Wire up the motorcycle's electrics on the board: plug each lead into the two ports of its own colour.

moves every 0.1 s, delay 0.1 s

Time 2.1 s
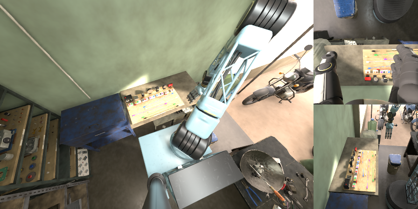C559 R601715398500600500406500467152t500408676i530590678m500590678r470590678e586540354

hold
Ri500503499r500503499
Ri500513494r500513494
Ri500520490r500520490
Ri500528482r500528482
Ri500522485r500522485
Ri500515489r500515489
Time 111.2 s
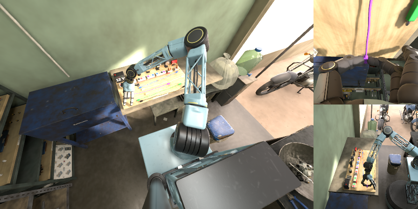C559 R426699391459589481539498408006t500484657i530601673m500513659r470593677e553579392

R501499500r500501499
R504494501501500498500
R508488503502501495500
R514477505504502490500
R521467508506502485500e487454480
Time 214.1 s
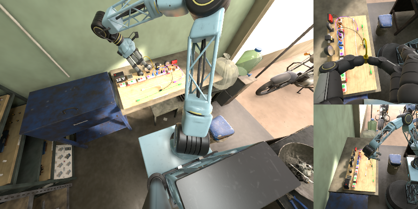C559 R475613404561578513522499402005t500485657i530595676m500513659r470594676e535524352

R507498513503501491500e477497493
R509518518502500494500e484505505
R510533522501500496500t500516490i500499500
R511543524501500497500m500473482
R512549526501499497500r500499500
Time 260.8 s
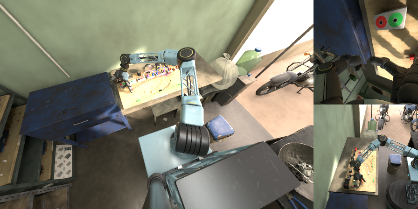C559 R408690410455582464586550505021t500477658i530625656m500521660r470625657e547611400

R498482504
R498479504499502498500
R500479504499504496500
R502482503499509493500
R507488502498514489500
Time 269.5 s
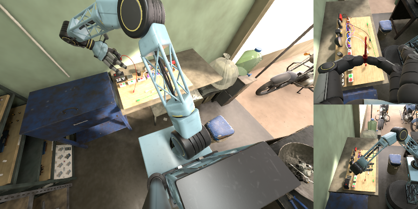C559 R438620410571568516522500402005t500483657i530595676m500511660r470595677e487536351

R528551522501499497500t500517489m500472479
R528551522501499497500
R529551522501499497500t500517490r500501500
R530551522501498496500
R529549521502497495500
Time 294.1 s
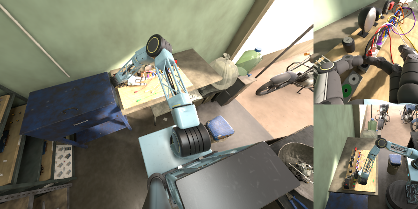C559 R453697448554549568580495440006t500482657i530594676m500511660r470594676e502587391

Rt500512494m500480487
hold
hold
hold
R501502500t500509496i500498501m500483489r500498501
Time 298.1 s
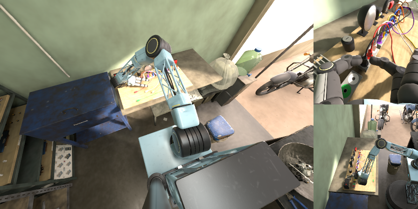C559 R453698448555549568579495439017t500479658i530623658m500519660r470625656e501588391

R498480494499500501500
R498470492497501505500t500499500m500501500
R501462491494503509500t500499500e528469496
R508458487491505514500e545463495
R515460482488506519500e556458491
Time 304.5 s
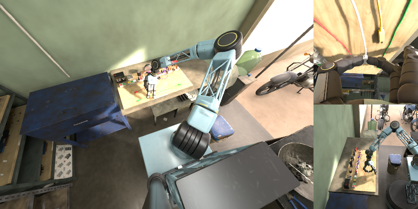C559 R474699410461590481545500411005t500483656i530607671m500512660r470593677e590578379

R490480506516495488500t500517490i500500499m500471479e471465495
R485478510519494486500t500515492i500496502m500473482e464466497
R481478514520493484500t500517490i500494503m500471479e451462497
R477479519521492482500e443468500
R472481523522492480500i500496502e444487508
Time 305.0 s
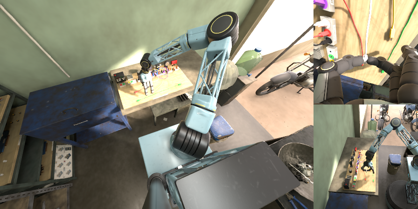C559 R468689417485599508556515419005t500483656i530599674m500512660r470594677e573560378

R469485527522492479500i500497501e445508517
R468490530522492478500e444523523
R469495527520493479500e444531524
R473500522517495480500e444529519
R477504520515496481500e440519510
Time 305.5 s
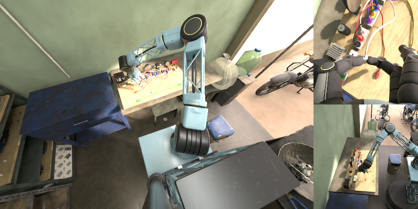C559 R452682433520586546575516436005t500483656i530595676m500512660r470594677e539568388

R479509518514496480500e435515504
R481513515514496479500e434517501
R484517513514496479500e436522499
R487519511513497480500
R491519507511498482500
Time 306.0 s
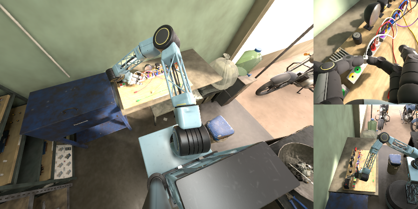C559 R443688442542564565583502444005t500483656i530595676m500512660r470594677e512576390

R495515503508499487500
R499509501506499493500
R501505500t500516492i500499501m500472480
R500501500501500499500t500513494i500496502m500476484r500497501
Rt500509496i500493503m500481488r500494502
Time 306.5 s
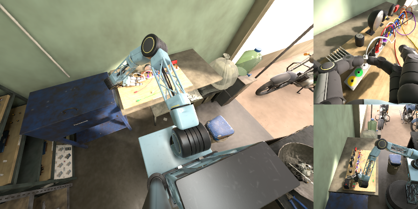C559 R442693443550549572584495445005t500483657i530595676m500512660r470594677e496585388

Rt500507497i500496501m500485491r500496501
R501501500i500499500r500500501
R501503500i500503499r500503499
R500505500
R500505499
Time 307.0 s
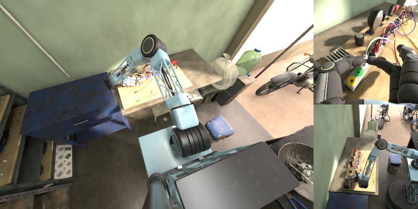C559 R442694444550549572583495445006t500483657i530592677m500512660r470592678e495585388

R500504499i500501499r500502499
R500504499
R500505499
R500505499
R500504500
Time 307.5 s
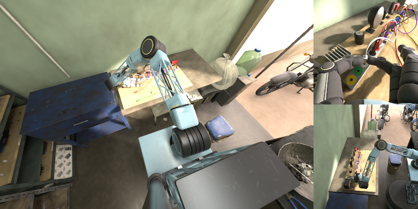C559 R442697443550549572583495445006t500483657i530593676m500512660r470594677e495587389

R500503500
R501502500
R501502500
R501503501
R501504501t500509496i500501500m500483489
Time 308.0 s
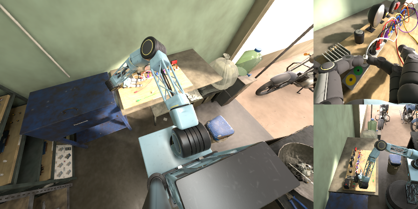C559 R442698443550549572583495445006t500483657i530593676m500512660r470594677e494588389

R500500500t500511495m500480487
Rt500512494m500478485
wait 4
Ri500499500m500479486
R501501500t500508497i500497501m500484490r500498501
R501503500t500507497i500498501m500485491r500499500
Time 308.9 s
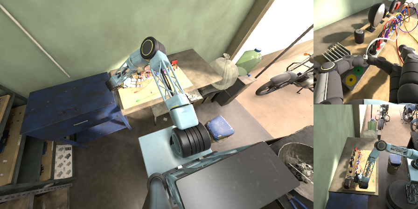C559 R442698443550549572583495445006t500483657i530594676m500512660r470594677e494589389

R500505500t500508497i500500501m500484490
R500506500t500510496i500501500m500481488r500501499
R501507500t500512494i500501499m500478485
R501508500t500513493i500501499m500476483r500502500
R501509500t500515492m500473481
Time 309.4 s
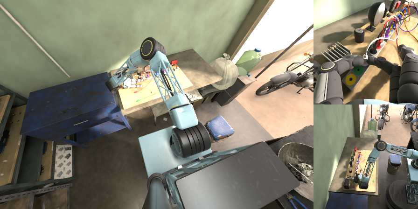C559 R442700444550549572583495445006t500483657i530593677m500512660r470593676e494589389

R501509500t500517491m500471478
R501511500
R501513500t500517490m500471480
R501515500
R501517500
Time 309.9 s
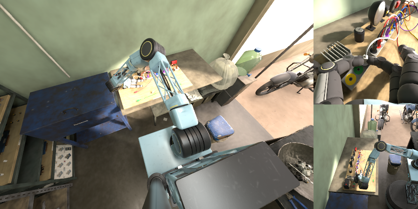C559 R441700444550548572583495445005t500483656i530594676m500512660r470594677e493591390

R500501501
hold
hold
R501502500
hold
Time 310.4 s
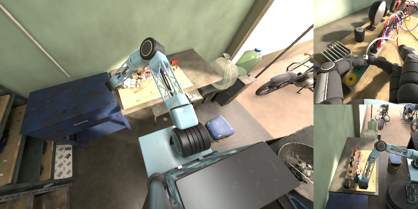C559 R441700444550549571583494445005t500484656i530594676m500512660r470594677e493590389

hold
R501500500
R501499500t500513493m500477485
Rt500505498m500491496
Rt500499500m500499500
Rm500501500
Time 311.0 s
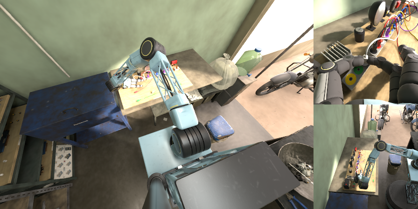C559 R442700443550549571583495445005t500483657i530594676m500512660r470594677e493589389

Rt500499499
Rt500499499m500500499
Rt500497499m500502499
Rt500496499m500504499
Rt500496500
Rt500499500m500502500
R500499500t500501501i500509496m500502500r500509496
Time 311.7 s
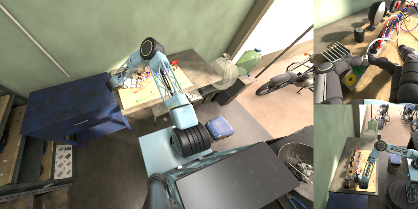C559 R442700443550549572583495445015t500478656i530594676m500517660r470594677e493589389

R500497499i500517491r500517491
R500494498t500500501i500517491m500502500r500521487
R498488496i500516490m500502500r500518488
R497483494t500498501i500515489m500502500r500514489
R498476490498501502500i500511491r500509492
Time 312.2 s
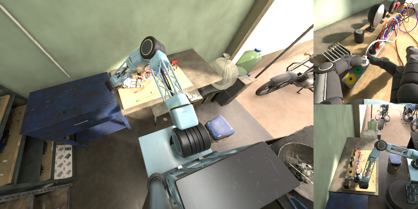C559 R441697442550549572583495445017t500479657i530612667m500519660r470614665e494587388

R501472485496501505500i500508493r500506495
R505471479493503509500e528472499
R508474474490505513500e539472500
R512481467487507518500e549473501
R514487460484508521500e557478502
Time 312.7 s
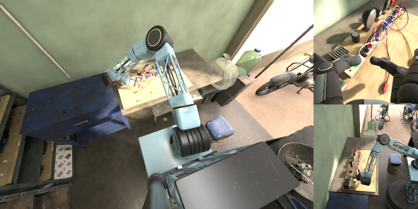C559 R442683433545561564582500442020t500477658i530624657m500520660r470625657e505574387

R516493456482510522500e561485503
R517499454481511522500e563493503
R517504452481511521500e565502504
R517507452480512520500
R516511455478512519500
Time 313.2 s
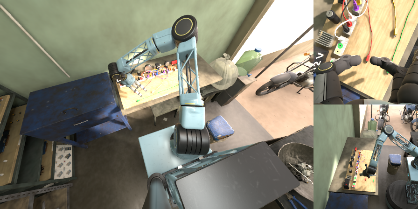C559 R450681408523591535567511427020t500477658i530624657m500521660r470625657e537567388

R515513460479512517500
R512514467481511515500e553531504
R509514474484508512500e544532504
R507513482489505507500e529525503
R504510489494503504500
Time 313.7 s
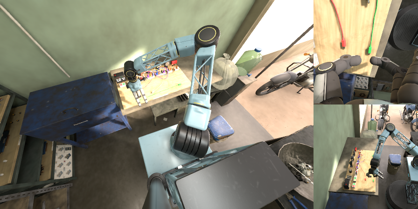C559 R456688387498600501549501413020t500477658i530624657m500521660r470625657e565578389

R501505494
hold
hold
hold
R500503500498500503500
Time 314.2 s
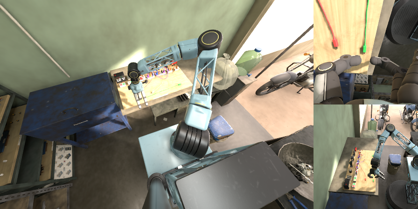C559 R457690384495600496547499412020t500477658i530624657m500521660r470625657e569582389

R500506500496500507500
R501511501493501512500
R500517501491502516500
R500524501491502518500
R500527500492501517500e543560493
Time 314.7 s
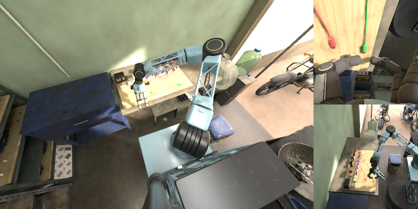C559 R457695384479597486546498411020t500477658i530624657m500521660r470625657e582594389

R499526500494501513500
R500522500496501507500
R500517500498500503500
R500512500
R500507500
